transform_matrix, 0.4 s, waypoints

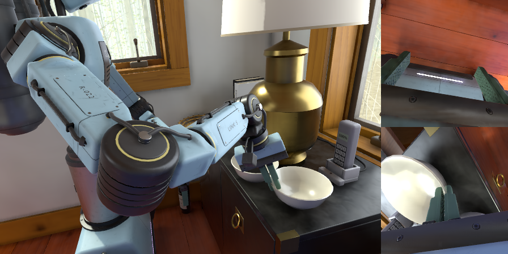R 481 -328 597, 35 -15 -93, -86 35 -38, 3. L 293 19 362, 0 0 -100, 0 -100 0, 110. Camera 197 -754 955, 18 91 -36, 97 -23 -8
right matrix: -0.383 -0.856 0.346 0.481 -0.924 0.355 -0.145 -0.328 0.001 -0.376 -0.927 0.597; gripper: 0.003
left matrix: 1.000 0.000 -0.001 0.293 0.000 -1.000 0.000 0.019 -0.001 0.000 -1.000 0.362; gripper: 0.110

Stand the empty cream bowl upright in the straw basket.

right matrix: -0.230 -0.900 0.370 0.425 -0.973 0.211 -0.091 -0.275 0.004 -0.381 -0.925 0.672; gripper: 0.000
left matrix: 1.000 0.000 0.000 0.293 0.000 -1.000 0.000 0.019 0.000 0.000 -1.000 0.362
